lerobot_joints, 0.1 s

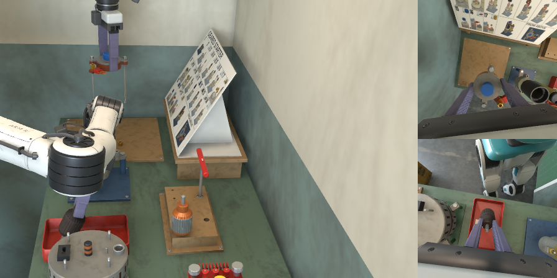R joints 91 66 -100 126 -80 84 -98, 294 -241 102, -24 11 -96, 40 92 0, 28. L joints 113 24 -106 63 -68 95 31, 569 187 278, 0 0 -100, -9 -100 0, 75. Torso joints 359. Base. Camera -68 -1226 846, 52 71 -47, 82 -56 7
{"right_j1.pos": 91.1, "right_j2.pos": 66.4, "right_j3.pos": -100.4, "right_j4.pos": 126.5, "right_j5.pos": -79.9, "right_j6.pos": 84.0, "right_j7.pos": -97.8, "right_grip.pos": 22, "left_j1.pos": 113.5, "left_j2.pos": 23.9, "left_j3.pos": -106.0, "left_j4.pos": 62.7, "left_j5.pos": -68.3, "left_j6.pos": 94.7, "left_j7.pos": 31.5, "left_grip.pos": 59, "t1.pos": 358.5, "forward.pos": 0.0, "left.pos": 0.0, "turn_left.pos": 0.0}

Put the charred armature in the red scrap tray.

{"right_j1.pos": 88.9, "right_j2.pos": 65.5, "right_j3.pos": -101.1, "right_j4.pos": 121.8, "right_j5.pos": -81.9, "right_j6.pos": 82.7, "right_j7.pos": -101.7, "right_grip.pos": 1, "left_j1.pos": 113.6, "left_j2.pos": 23.9, "left_j3.pos": -106.0, "left_j4.pos": 62.7, "left_j5.pos": -68.2, "left_j6.pos": 94.9, "left_j7.pos": 31.5, "left_grip.pos": 51, "t1.pos": 358.1, "forward.pos": -0.2, "left.pos": 0.0, "turn_left.pos": 0.0}
